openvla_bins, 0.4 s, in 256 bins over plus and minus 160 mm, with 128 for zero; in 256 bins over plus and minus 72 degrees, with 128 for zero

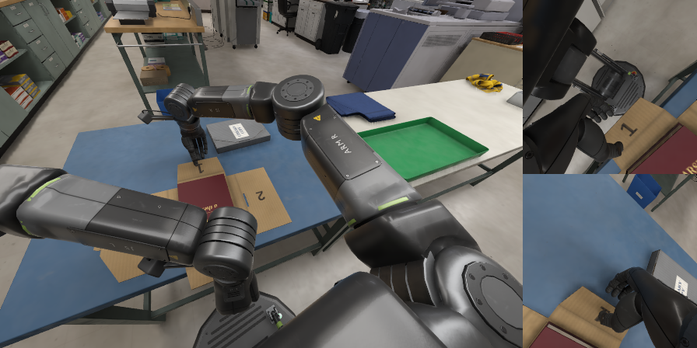R -238 -51 626, 9 89 44, -36 -38 85, 36, tips 15 21 124, 21 72 125, 4 72 125, -13 73 122, -28 75 109. L -73 226 393, -14 18 97, -11 -98 16, 51, tips 15 -13 124, 21 -78 125, 4 -80 125, -12 -81 122, -28 -83 109. Base. Camera 490, 6 -65 -76

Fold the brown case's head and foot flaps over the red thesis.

128 130 129 127 128 128 99 128 128 128 128 128 128 128 128 128 128 128 128 128 128 128 128 130 130 128 128 128 138 128 128 128 128 127 128 128 128 128 128 128 128 128 128 128 128 128 128
